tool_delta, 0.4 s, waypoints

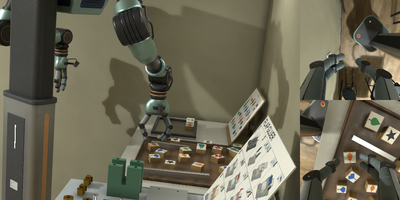R 61 504 1678, 0 100 0, 95 0 30, 46, tips 0 -32 146, 12 31 147, -12 31 146. L -374 441 2112, -1 100 0, -8 0 -100, 25, tips 0 22 145, 12 -21 146, -12 -21 146. Base. Camera 560, 2 21 98, 100 -9 0

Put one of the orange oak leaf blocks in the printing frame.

R500500524500500500489t500505500i500495500m500495500 L500500500500500498501t500500500i500500500m500500500 B499500500
